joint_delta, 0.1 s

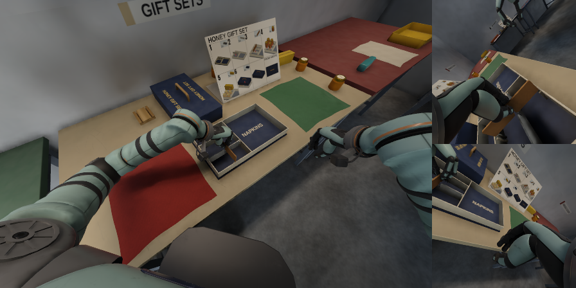R joints 39 49 -13 135 92 -125 83, 447 -201 141, 0 0 -100, 97 26 0, 13, tips 12 26 104, 18 52 106, 3 52 105. L joints 43 41 -34 124 69 -85 43, 464 68 73, 10 -11 -99, -68 72 -15, 0, tips 13 -32 104, 17 -42 105, 5 -41 105. Torso joints 200. Base. Camera 164 18 509, 56 16 -82, 22 -97 -4

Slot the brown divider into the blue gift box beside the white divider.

Rt500499500i500500500m500500500 L496499499497497503499500t502475488i499517491m499511493 B500500500
